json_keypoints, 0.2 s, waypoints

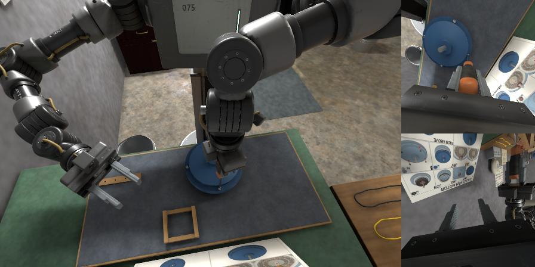R 602 -167 275, 47 88 -6, -88 47 0, 46. L 509 35 215, 0 0 -100, 93 37 0, 29. Base. Camera 736 9 672, -58 -6 -81, -5 100 -4
{"right": {"points": [545.4, -272.3, 282.4, 631.1, -182.3, 274.8, 572.5, -151.0, 275.0]}, "left": {"points": [509.6, 35.3, 334.7, 531.8, 43.9, 214.6, 486.5, 25.7, 214.9]}, "base": [0.0, 0.0, 0.000]}

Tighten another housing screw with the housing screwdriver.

{"right": {"points": [545.4, -273.0, 282.4, 631.1, -183.0, 274.8, 572.5, -151.7, 275.0]}, "left": {"points": [509.5, 34.7, 328.7, 518.6, 31.6, 208.7, 499.7, 38.0, 208.8]}}
